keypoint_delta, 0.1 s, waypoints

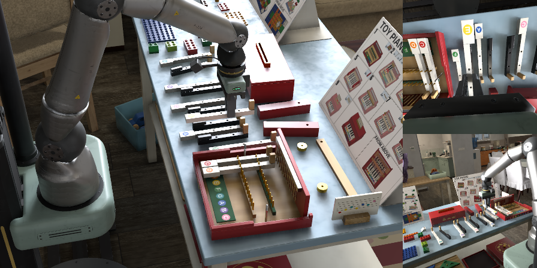R 66 958 1285, 0 100 1, -20 -1 98, 11. Base. Camera 1059, -1 63 78, 100 1 0

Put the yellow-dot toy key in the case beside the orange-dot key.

R513498452500500510503500488 B500499500
